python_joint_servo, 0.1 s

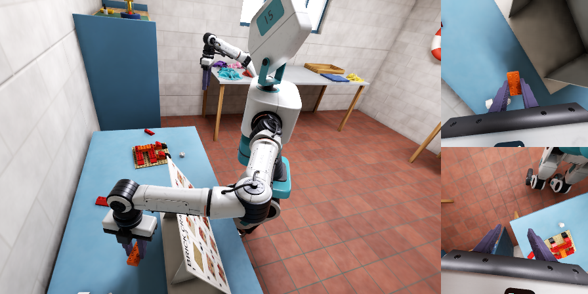R joints 113 63 -86 100 -74 111 -139, 418 -340 1075, 0 0 -100, 0 100 0, 74. L joints 110 89 -116 83 -89 84 -92, 368 606 867, 0 0 -100, -100 -8 0, 30. Torso joints 332. Base. Camera 123 900 1533, 10 -81 -58, -97 -20 12
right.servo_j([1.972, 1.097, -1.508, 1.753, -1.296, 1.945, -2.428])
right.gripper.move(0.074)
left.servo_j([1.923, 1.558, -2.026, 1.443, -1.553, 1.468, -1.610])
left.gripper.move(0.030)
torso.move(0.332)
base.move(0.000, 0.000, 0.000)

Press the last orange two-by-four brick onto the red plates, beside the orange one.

left.servo_j([1.922, 1.556, -2.025, 1.441, -1.552, 1.468, -1.609])
left.gripper.move(0.000)
